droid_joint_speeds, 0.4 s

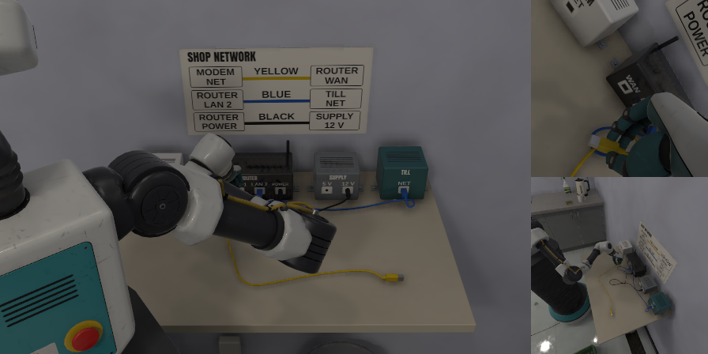R joints -12 52 107 22 -73 38, 368 -511 64, -21 -15 -97, 90 -42 -13, 7, tips 15 36 124, 24 58 125, 6 57 125, -10 43 56, -22 42 51. Torso joints 444. Base. Camera -651 55 994, 68 -45 -59, -56 -83 -2

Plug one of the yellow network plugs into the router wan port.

[0.07, -0.42, -0.01, -0.79, -0.21, 1.06, 1.00, 0.000, 0.001, 0.000, -0.001, 0.000, 0.000, 0.000, 0.000, 0.000, 0.000, 0.000, 0.000, 0.000, 0.000, 0.000, 0.000, 0.000, 0.000, 0.000]
